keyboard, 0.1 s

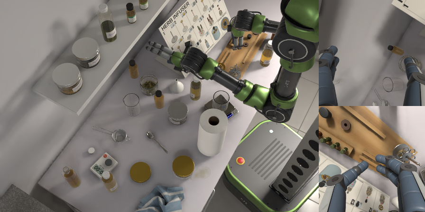R 292 1474 1162, 3 100 -5, 16 -5 -99, 14, tips 0 -16 145, 12 16 147, -12 15 147. L -53 1283 970, -73 36 59, 50 86 10, 126, tips 0 75 145, 12 -74 147, -12 -74 147. Base. Camera 1588, -4 87 49, 100 5 0

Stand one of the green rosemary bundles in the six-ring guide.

R> f2 w7 e1
